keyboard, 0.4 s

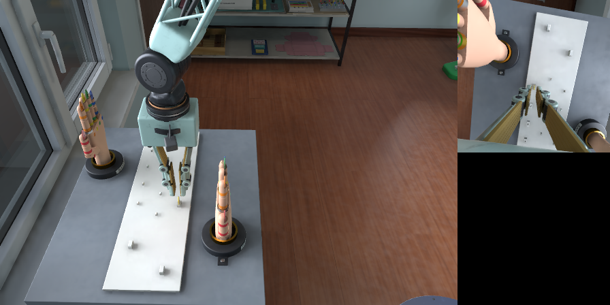R -126 682 622, -1 100 -1, -100 -1 0, 14. Base. Camera 1544, 0 67 74, 100 -1 0

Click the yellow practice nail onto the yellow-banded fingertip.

> a1 f22 s1 e1
